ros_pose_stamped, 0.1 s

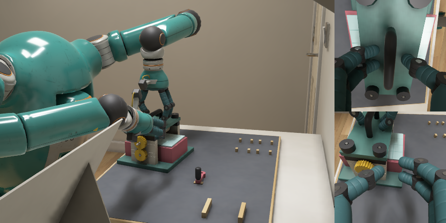R 411 -23 939, -6 87 -49, 99 12 9, 18, tips 0 -17 143, 12 19 145, -12 19 145. L 361 101 939, 0 1 -100, -100 2 0, 29, tips 0 24 145, 12 -23 147, -12 -22 147. Base. Camera 898 -932 1285, -42 87 -27, 90 43 -2
right_pose: {position: {x: 0.4111, y: -0.0233, z: 0.9392}, orientation: {x: -0.554, y: -0.661, z: -0.364, w: 0.351}}
right_gripper: {position: 0.0184}
right_thumb: {thumb_x: 0.0000, thumb_y: -0.0165, thumb_z: 0.1432}
right_index: {index_x: 0.0115, index_y: 0.0192, index_z: 0.1453}
right_middle: {middle_x: -0.0115, middle_y: 0.0187, middle_z: 0.1454}
left_pose: {position: {x: 0.3613, y: 0.1013, z: 0.9393}, orientation: {x: -0.698, y: 0.716, z: 0.001, w: 0.004}}
left_gripper: {position: 0.0292}
left_thumb: {thumb_x: 0.0000, thumb_y: 0.0238, thumb_z: 0.1451}
left_index: {index_x: 0.0115, index_y: -0.0226, index_z: 0.1465}
left_middle: {middle_x: -0.0115, middle_y: -0.0223, middle_z: 0.1466}
base: {forward: 0.0000, left: 0.0000, turn_left: 0.000}

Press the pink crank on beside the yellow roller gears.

right_pose: {position: {x: 0.4287, y: -0.0177, z: 0.9330}, orientation: {x: -0.560, y: -0.702, z: -0.315, w: 0.306}}
right_gripper: {position: 0.0305}
right_thumb: {thumb_x: 0.0000, thumb_y: -0.0243, thumb_z: 0.1459}
right_index: {index_x: 0.0115, index_y: 0.0237, index_z: 0.1468}
right_middle: {middle_x: -0.0115, middle_y: 0.0239, middle_z: 0.1468}
left_pose: {position: {x: 0.3612, y: 0.1013, z: 0.9352}, orientation: {x: -0.698, y: 0.716, z: 0.000, w: 0.004}}
left_gripper: {position: 0.0290}
left_thumb: {thumb_x: 0.0000, thumb_y: 0.0237, thumb_z: 0.1451}
left_index: {index_x: 0.0115, index_y: -0.0229, index_z: 0.1467}
left_middle: {middle_x: -0.0115, middle_y: -0.0226, middle_z: 0.1468}
base: {forward: 0.0000, left: 0.0001, turn_left: 0.000}
